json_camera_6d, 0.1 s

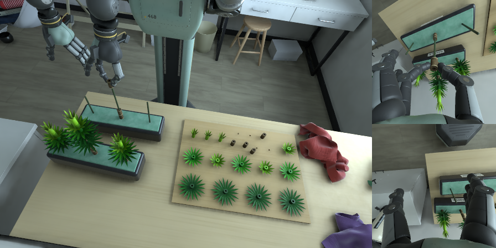R -436 -242 778, -8 55 83, 99 16 -1, 126, tips 0 -75 145, 23 74 147, 0 74 147, -23 74 147. L -252 -145 682, -19 66 72, 83 50 -24, 11, tips 0 15 145, 23 -78 145, 0 -14 146, -23 -78 145. Base. Camera 805, 8 -54 -84
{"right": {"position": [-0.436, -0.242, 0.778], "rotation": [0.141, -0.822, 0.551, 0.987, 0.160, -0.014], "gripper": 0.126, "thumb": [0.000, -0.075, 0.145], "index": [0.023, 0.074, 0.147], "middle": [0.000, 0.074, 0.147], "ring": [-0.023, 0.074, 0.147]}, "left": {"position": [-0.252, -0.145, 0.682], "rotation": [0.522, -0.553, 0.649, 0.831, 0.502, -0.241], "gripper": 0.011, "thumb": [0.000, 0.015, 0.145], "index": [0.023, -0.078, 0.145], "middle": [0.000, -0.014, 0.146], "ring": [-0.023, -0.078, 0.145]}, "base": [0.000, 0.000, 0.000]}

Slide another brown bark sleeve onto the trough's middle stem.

{"right": {"position": [-0.436, -0.242, 0.778], "rotation": [0.141, -0.822, 0.552, 0.987, 0.161, -0.013], "gripper": 0.126, "thumb": [0.000, -0.075, 0.145], "index": [0.023, 0.074, 0.147], "middle": [0.000, 0.074, 0.147], "ring": [-0.023, 0.074, 0.147]}, "left": {"position": [-0.252, -0.132, 0.704], "rotation": [0.490, -0.452, 0.746, 0.830, 0.503, -0.241], "gripper": 0.000, "thumb": [0.000, 0.007, 0.142], "index": [0.023, -0.077, 0.145], "middle": [0.000, -0.001, 0.141], "ring": [-0.023, -0.078, 0.145]}, "base": [0.000, 0.000, 0.000]}
